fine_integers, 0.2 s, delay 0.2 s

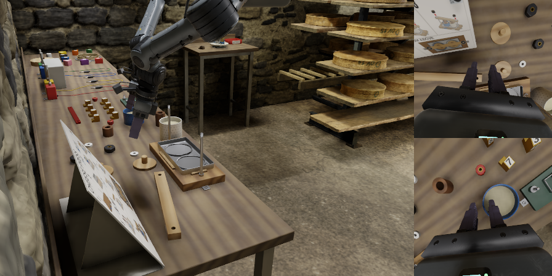R 449 -310 103, 32 -10 -94, -27 -96 1, 28. L 446 200 184, 32 -3 -95, -9 -100 0, 28. Base. Camera 457 1302 653, -20 -89 -41, -98 22 1
44947,-30954,10313,30174,-4122,5204,2780,44562,20019,18377,30793,-1447,5057,2768,0,0,0

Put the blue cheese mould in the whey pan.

44841,-30815,5946,30181,-4127,5228,2780,44548,20028,18375,30792,-1449,5054,2768,-2,2,3
